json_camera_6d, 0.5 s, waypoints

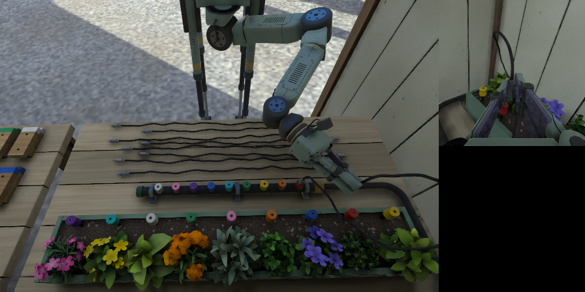R 298 81 505, 60 69 -40, -78 40 -48, 12. Base. Camera 716, -2 -55 -83
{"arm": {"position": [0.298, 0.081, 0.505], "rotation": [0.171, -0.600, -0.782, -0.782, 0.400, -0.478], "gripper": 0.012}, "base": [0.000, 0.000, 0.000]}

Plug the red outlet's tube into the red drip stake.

{"arm": {"position": [0.327, 0.130, 0.518], "rotation": [-0.019, -0.554, -0.832, -0.839, 0.462, -0.288], "gripper": 0.000}, "base": [0.000, 0.000, 0.000]}
